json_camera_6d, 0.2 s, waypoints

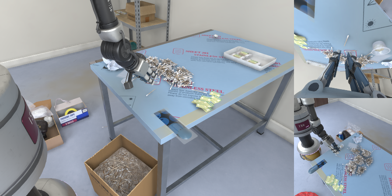R 9 -88 814, 41 25 88, -81 -34 47, 22. Camera 1157, -2 -80 -60
{"arm": {"position": [0.009, -0.088, 0.814], "rotation": [-0.417, 0.907, -0.064, -0.812, -0.340, 0.474], "gripper": 0.022}}

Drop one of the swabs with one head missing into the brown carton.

{"arm": {"position": [0.009, -0.078, 0.821], "rotation": [-0.416, 0.907, -0.063, -0.812, -0.340, 0.474], "gripper": 0.022}}
